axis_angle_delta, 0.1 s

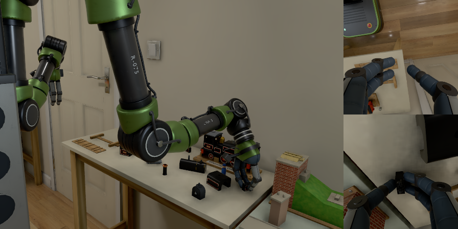R 513 -358 21, 13 -6 -99, 40 92 0, 11, tips 0 -15 146, 12 13 147, -12 13 147. L 293 440 192, 0 0 -100, 24 97 0, 20, tips 0 19 146, 12 -18 147, -12 -18 147. Base. Camera -269 -682 452, 74 62 -25, 65 -76 4

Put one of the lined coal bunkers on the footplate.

right position: 0.0 0.0 0.0; gripper: 0.0; thumb: 0.0 0.7 -0.3; index: 0.0 -0.6 -0.3; middle: 0.0 -0.6 -0.3
left position: 0.0 0.0 0.0; gripper: 2.1; thumb: 0.0 0.0 0.0; index: 0.0 0.0 0.0; middle: 0.0 0.0 0.0
base: 0.0 0.0 0.0
